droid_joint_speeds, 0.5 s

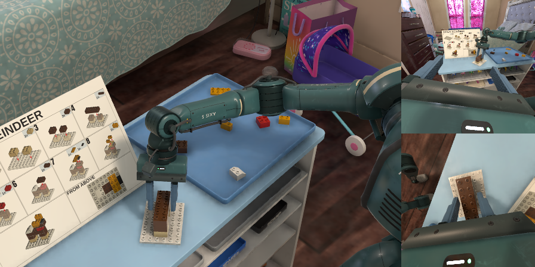R joints 67 28 -61 71 -101 88 -51, 568 -142 66, 1 30 -95, 100 -4 0, 41. L joints -34 50 48 130 129 -51 113, 361 292 266, 63 -78 -7, -77 -59 -24, 110. Torso joints 250. Base. Camera 482 741 1039, 0 -76 -65, -100 -1 2

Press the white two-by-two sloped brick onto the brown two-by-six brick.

[0.07, 0.13, 0.06, 0.23, 0.06, 0.12, 0.26, 0.62, 0.00, 0.00, 0.00, 0.00, 0.00, 0.00, 0.00, 0.00, 0.000, 0.000, 0.000, 0.000]
